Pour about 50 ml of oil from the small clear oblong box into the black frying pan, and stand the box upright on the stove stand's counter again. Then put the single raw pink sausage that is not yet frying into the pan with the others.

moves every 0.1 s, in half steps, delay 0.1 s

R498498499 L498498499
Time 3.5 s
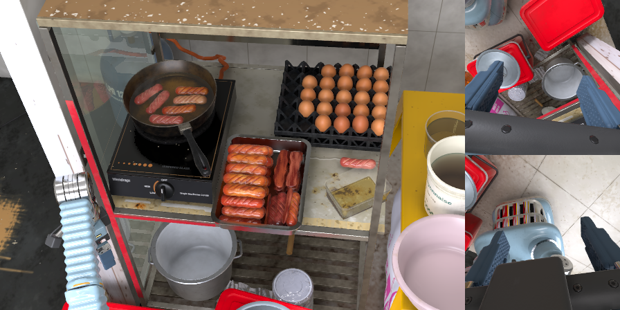C550 R552833367500600500558500419094e498807319 L397833465500600500442500581094e411805393

R498492499 L498492499
R498480499e500482500 L498480499e500482500
R499462497e500464500 L501462498e501464498
R499448497e502452501 L499448497e500452500
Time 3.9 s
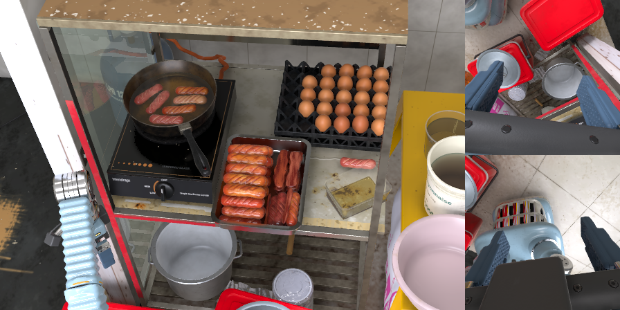C550 R552829367500600500558500419094e498804319 L397830465500600500442500581094e411802393

R501442498e501454506 L499442497e498454503
R500446500e501456506 L498446499e498454503
R498450499e499454502 L498450499e499454502
R498454499e498454499 L498452499e500454500
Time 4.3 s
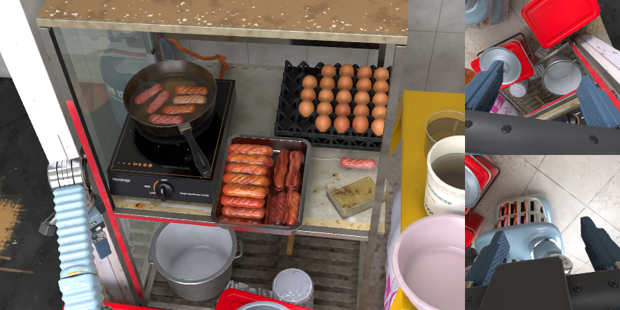C550 R552818367500600500558500419094e498795320 L397819465500600500442500581094e411793394

R499452497e500454500 L499452497e500454500
R499458497e500454496 L501458498e502454497
R499472497e498462492 L499474497e503464495
hold
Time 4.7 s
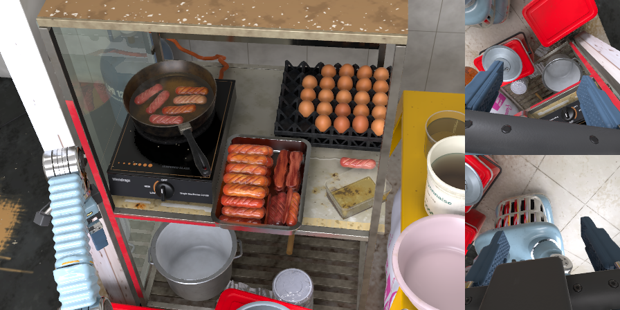C550 R552811367500600500558500419094e498788320 L398812465500600500442500581094e411786393

L498496499
R498498499
hold
hold
L517500503504510498500
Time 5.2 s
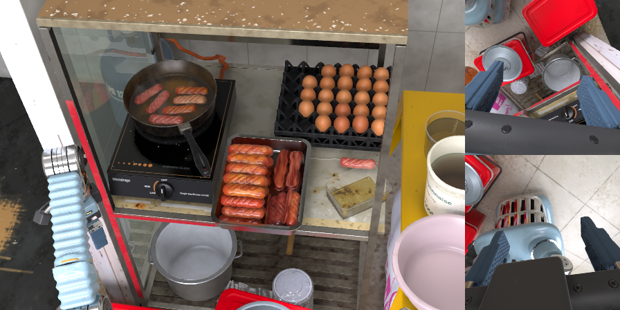C550 R552811367500600500558500419094e498786319 L398811465500600500442500581094e411784393

L537504512508524498496
L561510520513536499500
L575512524515546498497
L593514528518556495500
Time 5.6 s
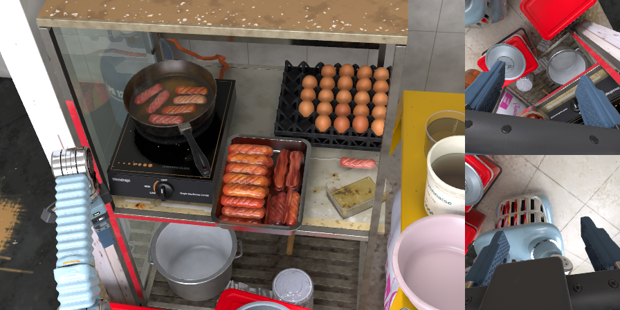C550 R552811367500600500558500419094e498786319 L406813468501600505457496590087e410784390

L605516533520564494496e487502494
L612518535523568493500
L615518535523568493497
L616518533523568493500
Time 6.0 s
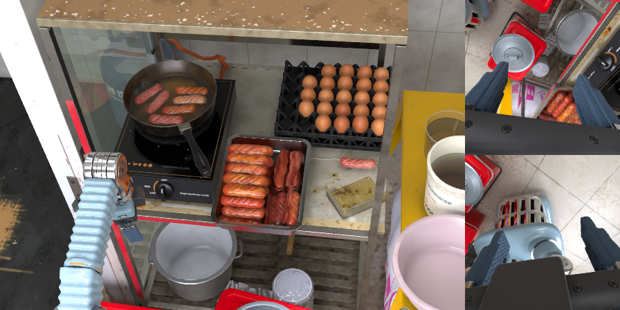C550 R552811367500600500558500419094e498786319 L427817475509598517499483599080e407784391

L615518535523568493497
L618518534523570493500e488502542
L616518533523568493496e494502551
L615518532523568493500e497502557
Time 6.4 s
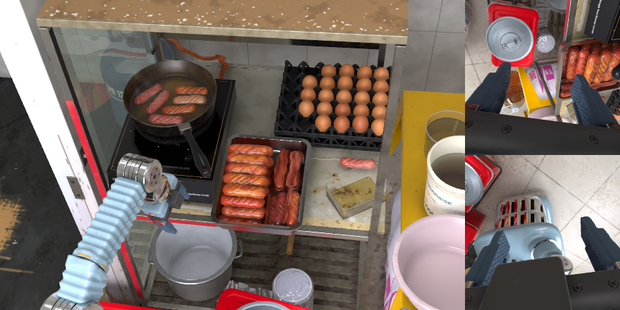C550 R552811367500600500558500419094e498786319 L451822482522595523543469585073e404785399

L617518531525568494496
L616518533527566495500
L616520533530564498495
L615522535535562501500
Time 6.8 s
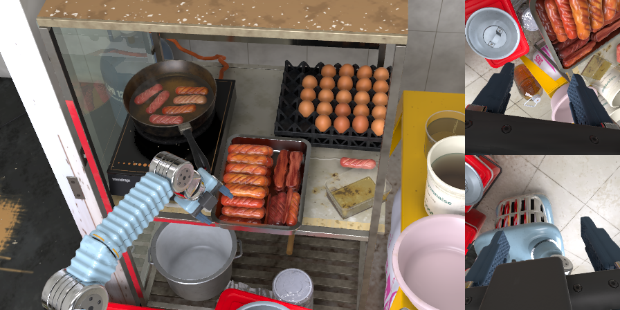C550 R552811367500600500558500419094e498786319 L474826489536590525574456551064e404786413

L613524534539558501494
L611524534544554502500
L611526534546552503495
L612526535547552504500
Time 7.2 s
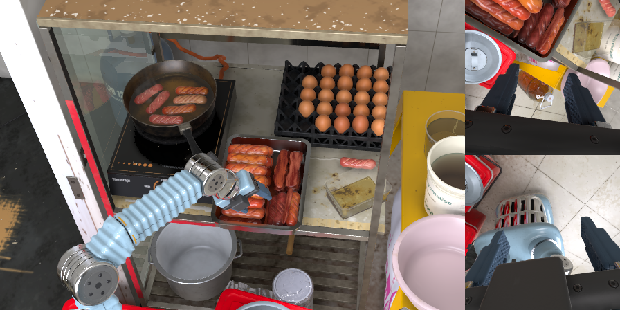C550 R552811367500600500558500419094e497786319 L496832496545583532587451506053e409789427

L613526534547552504494
L613526534547554504500
L613526534547554504495
L612526533547552504500
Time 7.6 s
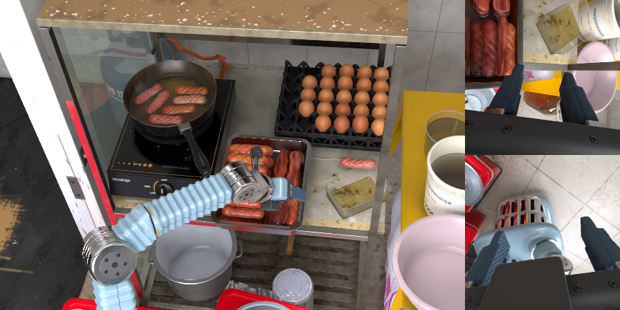C550 R552811367500600500558500419094e497786319 L519838502555574538582459460042e419796442

L613524531547552504495e558554572
L608524531546550503500
L604524530543548503497
L590520526538542503500
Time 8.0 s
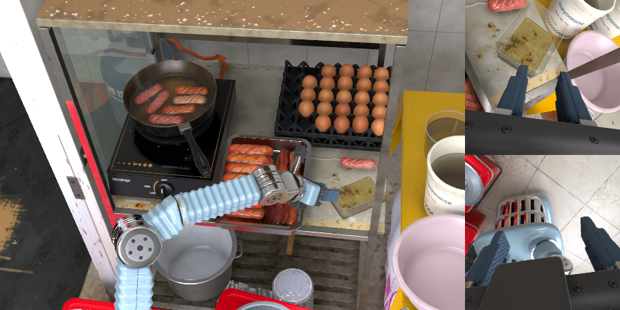C550 R552811367500600500558500419094e497786319 L541843509567564537562480424034e431807455

L574518521532536501500
L556512516525528502500
L537508512517518499500
L519502507510510499500
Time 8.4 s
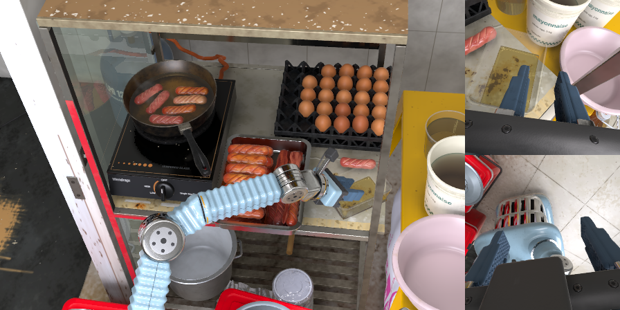C550 R552811367500600500558500419094e497786319 L556847512574559533542498409034e439816461

L505498503504504500497
L500496500500500500497
hold
hold
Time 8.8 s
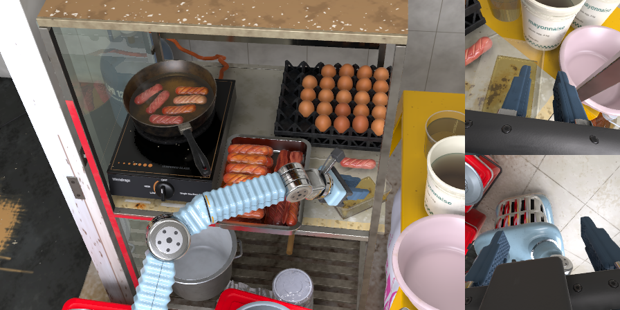C550 R552811367500600500558500419094e497786319 L557847513575558532540500408031e440817462

hold
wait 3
L498492496
hold
hold
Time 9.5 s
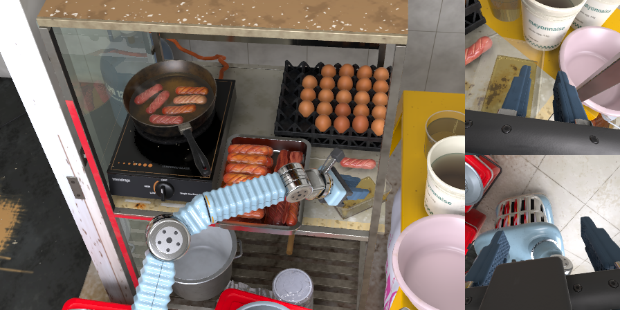C550 R552811367500600500558500419094e497786319 L557847513575558532540500408031e440817462

hold
L504512500503500499500
L510530504503500499496
L513548506501500498500
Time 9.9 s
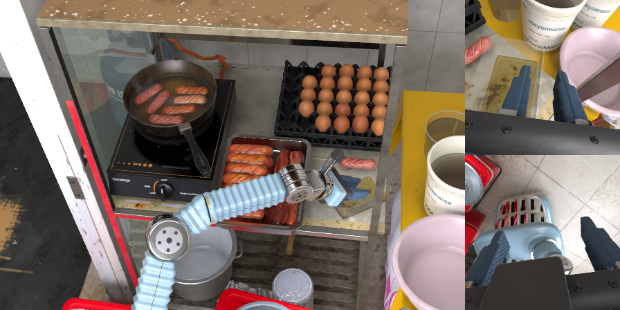C550 R552811367500600500558500419094e497786319 L558850513575558533540501408027e440818462

L515552507501498498500
L513550506
L512544503501500498497
L506536502
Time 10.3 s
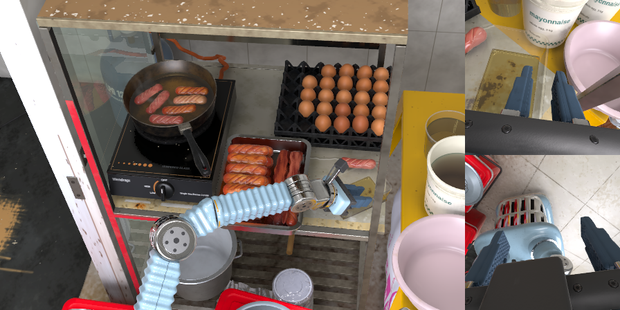C550 R552811367500600500558500419094e497786319 L561861515575557534541500409024e443821464

L503526502
L502514501
hold
hold
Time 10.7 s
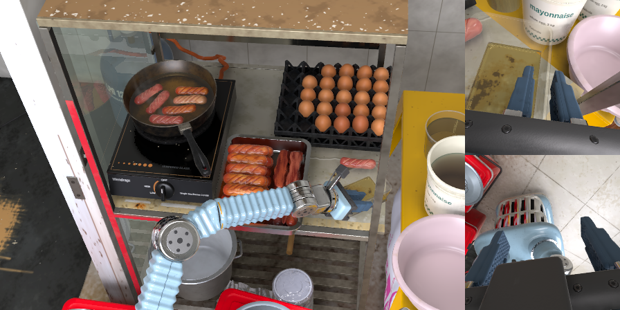C550 R552811367500600500558500419094e497786319 L562865515575557534541500409024e444823465

L499496497500500500476
hold
hold
L498496499
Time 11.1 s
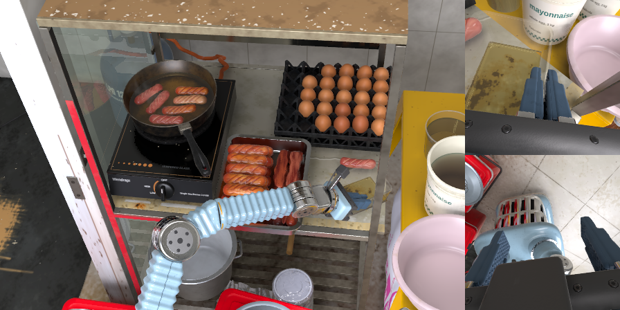C550 R552811367500600500558500419094e497786319 L562865515575557534541500409007e444822465

hold
hold
L499484497500498500500
L499470497
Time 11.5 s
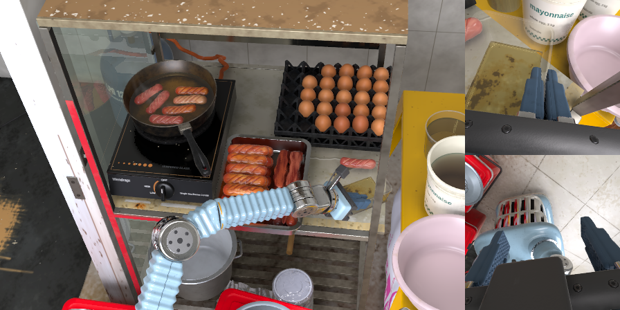C550 R552811367500600500558500419094e497786319 L562865515575557534541500409007e444822464

L498456499
L496450500
L491442499
L489436498500498500500
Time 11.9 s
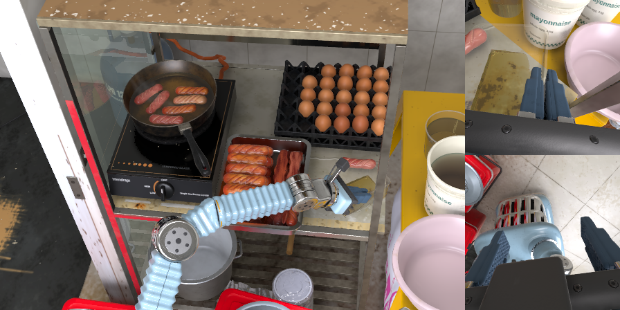C550 R552811367500600500558500419094e497786319 L561856515575557534541500409007e443820463

L487440499
L490446496
L491458499
L494466498501498498500
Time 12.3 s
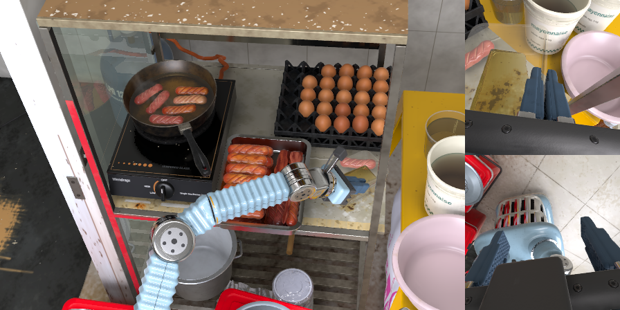C550 R552811367500600500558500419094e497786319 L559846515574557535542500409007e442818462

L497480498
hold
hold
hold
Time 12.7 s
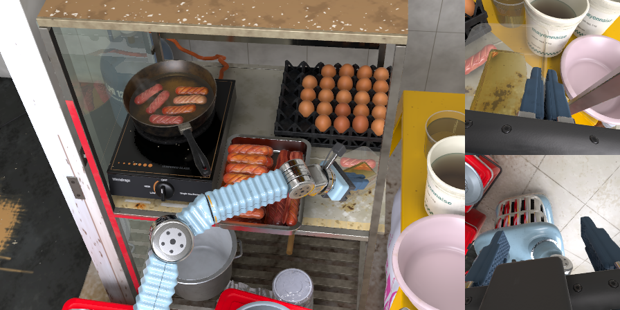C550 R552811367500600500558500419094e497786319 L559844515574557535543500410007e442817461

hold
L490482505502498501500
L481468512502494501500
L469454519500490500500
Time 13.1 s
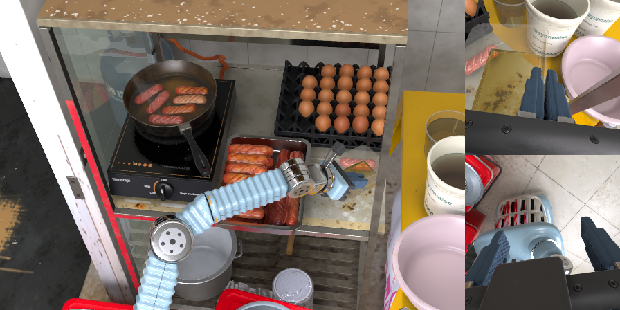C550 R552811367500600500558500419094e497786319 L557841516574557537545500410007e442816460

L464446523501486498500
L456434529501482498500
L451428533503482499500
L438426541503480499500
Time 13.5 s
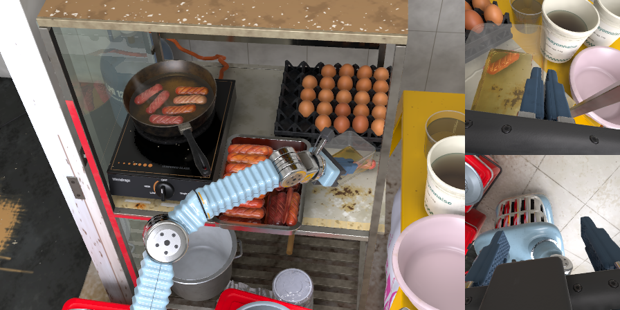C550 R552811367500600500558500419094e497786319 L549830522570556545554500416007e439812458

L427428548504480498500
L419434553504480493500
L414440554505482492500
L411450555508484491500
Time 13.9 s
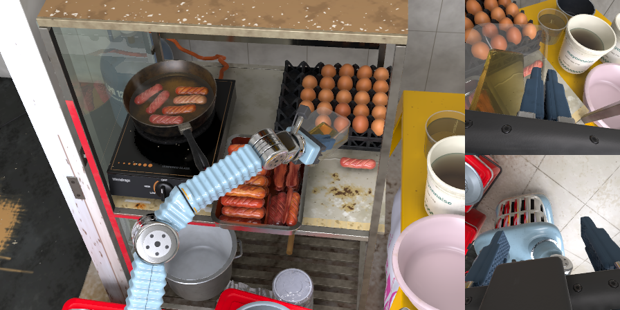C550 R552811367500600500558500419094e497786319 L533817532565553555565500424007e432808455

L409458554508484491500
L406462554508484491500
L405462556508486491500
L405462556509486489500
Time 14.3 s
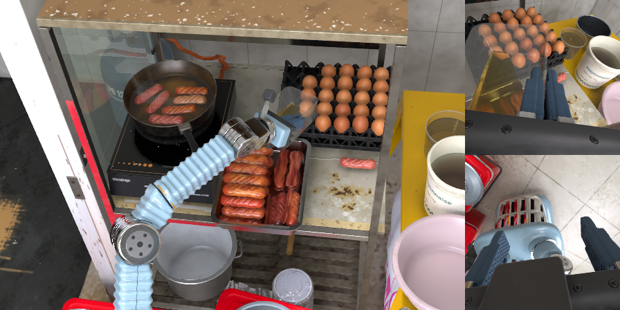C550 R552811367500600500558500419094e498786319 L515810544562545564572499431007e422804453

L405462556509486489500
L405462556509484489500
L408462556509484489500
L414470554508486491500e469510509
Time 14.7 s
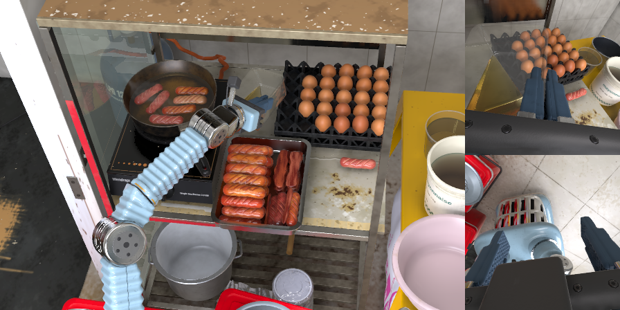C550 R552811367500600500558500419094e498786319 L496803556558537573579497439007e415803452

L420476551508488491500e472516515
L427484551508488491500e475518517
L437486548506488490500e482518517
L445490546506488490500
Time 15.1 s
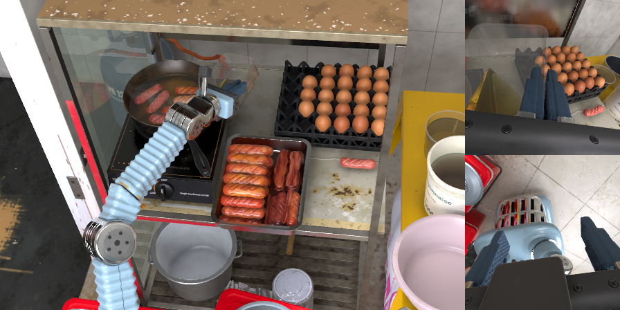C550 R552811367500600500558500419094e498786319 L482800566554530579583494445007e410807455

L444494547506488490500
L446498549506488490500
L446500549506488490500
L448502548505490489500
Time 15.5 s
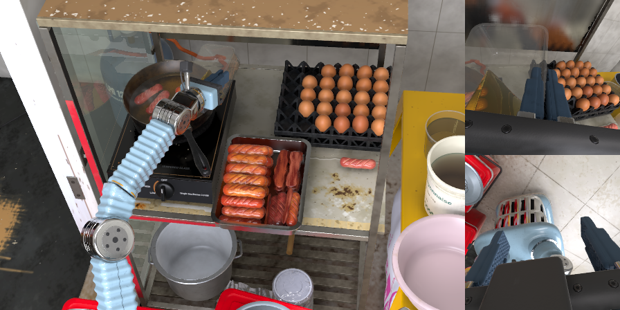C550 R552811367500600500558500419094e498786319 L471800576549523584587490452007e408810459

L448500548506490487500
L452502546506490490500
L459500538505490492500
L467498529504492493500
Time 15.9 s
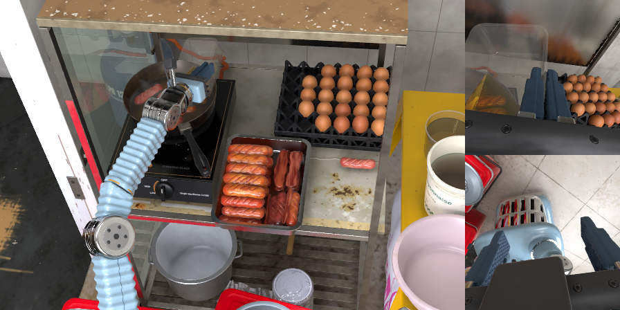C550 R552811367500600500558500419094e498786319 L462802586545517588589485457007e407816463

L476498520503494495500
L486496510
hold
hold
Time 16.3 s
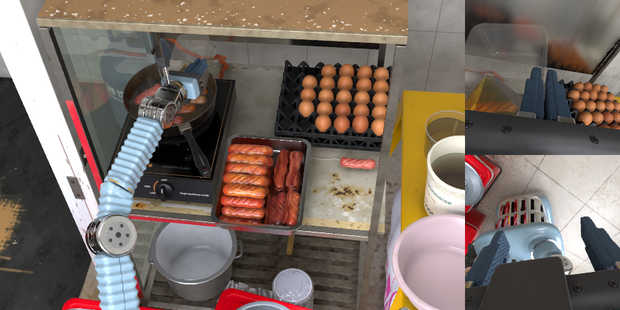C550 R552811367500600500558500419094e498786319 L458802589543515589590483459007e408818465

hold
hold
hold
hold
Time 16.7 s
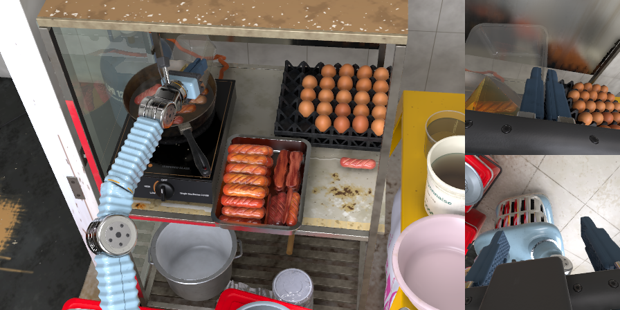C550 R552811367500600500558500419094e498786319 L459802589543515589590483459007e408818465

L500494496
hold
hold
hold
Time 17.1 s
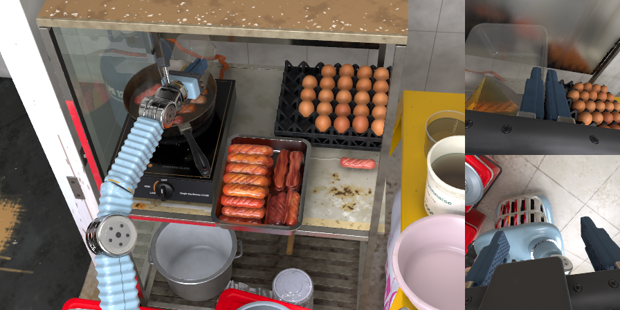C550 R552811367500600500558500419094e498786319 L459802589543515589590483459007e408818465

hold
hold
hold
hold
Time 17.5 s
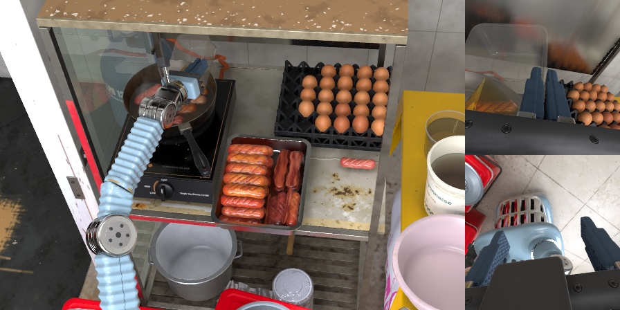C550 R552811367500600500558500419094e498786319 L459802589543515589590483459007e408818465

hold
hold
L498494496502500497500e489506502
L496492495504500493500e481506500
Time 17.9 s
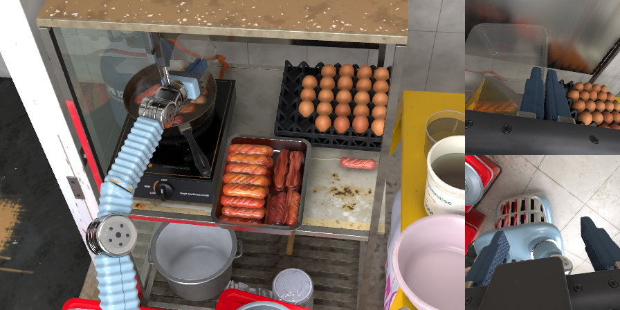C550 R552811367500600500558500419094e498786319 L459802589543514589590483459007e407818465

L493492496507500493500e481504497
L494492494507500493500e482500495
L494494494507500493500e484500495
L494492494507500493500e486498496
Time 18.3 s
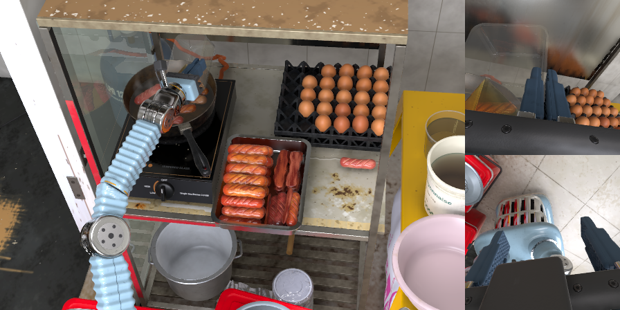C550 R552811367500600500558500419094e498786319 L457801588544508590589480458007e403818464

L494492494505500492500e488500497
L494488494506500490500
L494488494505500492500
L494486494505500492500
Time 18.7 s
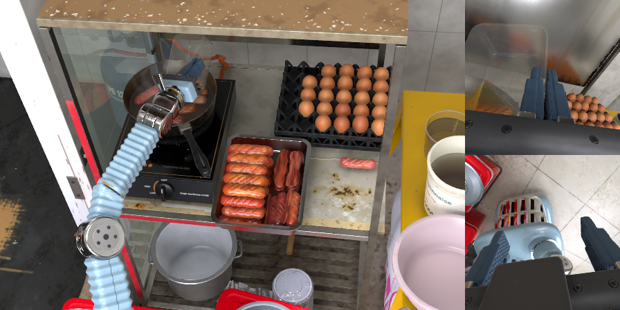C550 R552811367500600500558500419094e498786319 L457800588544502590587476457007e401817463

L493486496505500492500
L494486494505500492500
L496488495505500492500
L494488494505500492500
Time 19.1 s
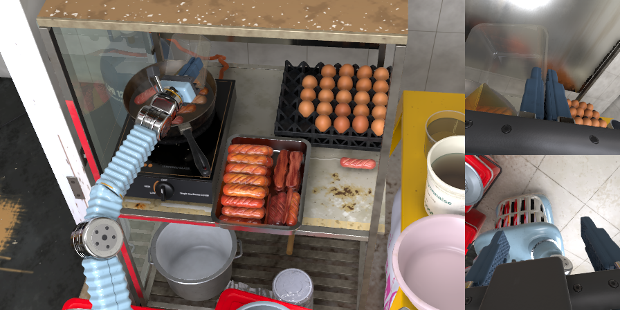C550 R552811367500600500558500419094e498786319 L455798587544496590586472457007e400816462

L494488494504500493500
L493488493504500493500
L494486494507500493500
L494488494507500493500
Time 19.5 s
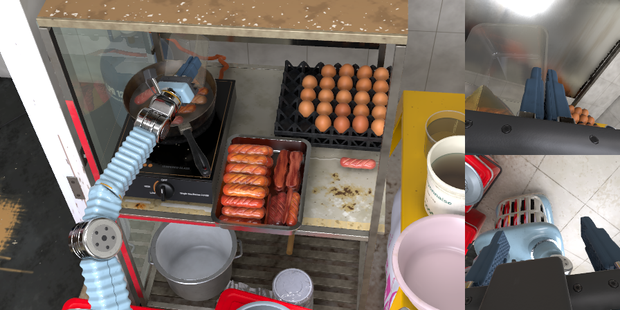C550 R552811367500600500558500419094e498786319 L454797587544491589584469456007e400814460

L494488494505500492500
L494488494505500492500
L494488494505500492500
L494488494504500493500
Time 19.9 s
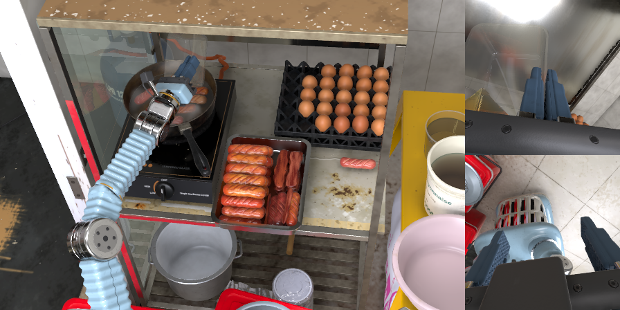C550 R552811367500600500558500419094e498786319 L453796586543485589582466454007e400813459

L493488493504500493500
L492488495505500492500
L492490495505500492500
L493490493505500492500
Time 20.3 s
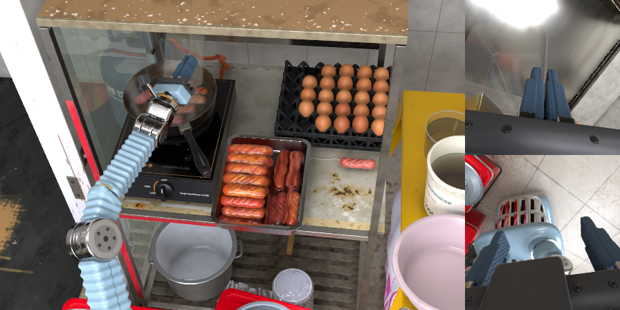C550 R552811367500600500558500419094e498786319 L452794586542480588580462453007e400812458

L493488493505498492500
L494488494504498493500
L496492495503500495500
hold
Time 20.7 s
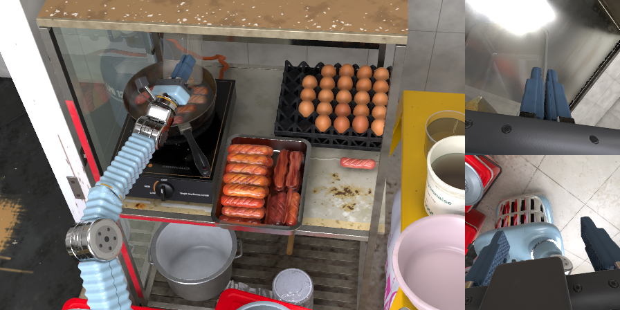C550 R552811367500600500558500419094e498786319 L451793585541476588578460453007e400811457

hold
hold
hold
hold
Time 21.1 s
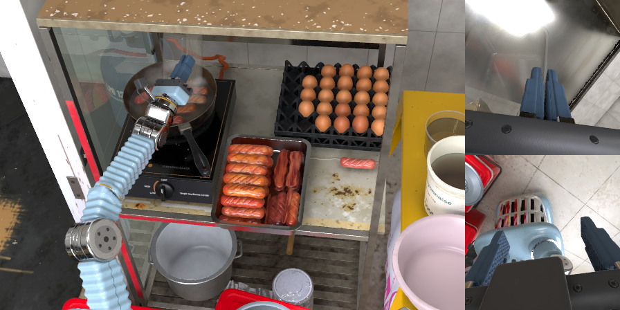C550 R552811367500600500558500419094e498786319 L451793585541476588578460452007e400811458

hold
hold
hold
hold
